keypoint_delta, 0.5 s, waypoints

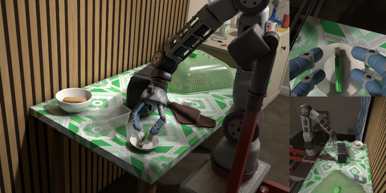R 50 591 972, -22 78 -58, -94 0 34, 39, tips 18 -28 147, 18 27 147, -18 27 147, -18 -27 147. Base. Camera 1413, 3 43 90, 100 -8 0

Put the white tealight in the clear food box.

R572418587460479475444472515t500492500i500508500m500509500r500492500 B500500500
